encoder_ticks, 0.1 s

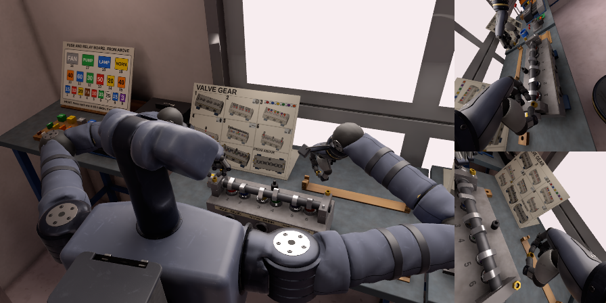R joints 83 71 -72 119 79 -66 23, 503 -260 178, 1 0 -100, 89 45 1, 3, tips 18 34 106, 19 58 108, 7 45 62, -10 42 56, -22 41 51. L joints 93 42 -86 112 100 -58 -9, 463 44 168, 0 0 -100, -22 98 0, 5, tips 17 -32 106, 18 -62 108, 6 -43 74, -10 -40 66, -22 -39 60. Torso joints 622. Base. Camera -350 -263 874, 78 25 -58, 25 -97 -8
2987,2858,1231,3402,2947,1298,2306,3,18,34,106,19,58,108,7,45,62,-10,42,56,-22,41,51,3105,2527,1070,3317,3180,1386,1945,5,17,-32,106,18,-62,108,6,-43,74,-10,-40,66,-22,-39,60,622,0,0,2048

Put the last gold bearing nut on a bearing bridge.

2981,2959,1259,3491,3029,1304,2239,0,18,36,105,19,53,106,7,45,63,-11,42,56,-21,40,51,3083,2510,1096,3271,3255,1345,1792,5,17,-32,107,18,-61,108,6,-43,74,-10,-40,66,-21,-39,60,622,0,0,2048
